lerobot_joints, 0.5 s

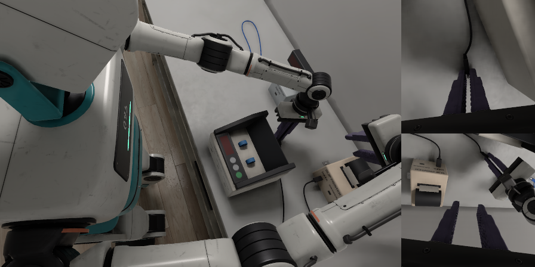R joints 83 1 -37 43 58 -92 10, 674 -21 280, 23 42 -88, -37 87 31, 35. L joints 68 4 -55 31 60 -89 109, 604 116 26, -9 -14 -99, -100 4 9, 8. Torso joints 349. Base. Camera 241 -201 797, 9 40 -91, 99 -8 6
{"right_j1.pos": 82.5, "right_j2.pos": 1.4, "right_j3.pos": -37.4, "right_j4.pos": 42.8, "right_j5.pos": 58.0, "right_j6.pos": -91.9, "right_j7.pos": 10.4, "right_grip.pos": 27, "left_j1.pos": 68.1, "left_j2.pos": 4.1, "left_j3.pos": -54.6, "left_j4.pos": 31.3, "left_j5.pos": 60.1, "left_j6.pos": -89.0, "left_j7.pos": 109.1, "left_grip.pos": 6, "t1.pos": 349.2, "forward.pos": 0.0, "left.pos": 0.0, "turn_left.pos": 0.0}

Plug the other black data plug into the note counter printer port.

{"right_j1.pos": 83.4, "right_j2.pos": 2.3, "right_j3.pos": -40.3, "right_j4.pos": 42.7, "right_j5.pos": 61.0, "right_j6.pos": -91.0, "right_j7.pos": 11.0, "right_grip.pos": 27, "left_j1.pos": 66.8, "left_j2.pos": 13.1, "left_j3.pos": -52.0, "left_j4.pos": 48.9, "left_j5.pos": 66.7, "left_j6.pos": -86.7, "left_j7.pos": 108.4, "left_grip.pos": 0, "t1.pos": 348.2, "forward.pos": 0.2, "left.pos": 0.0, "turn_left.pos": 0.0}
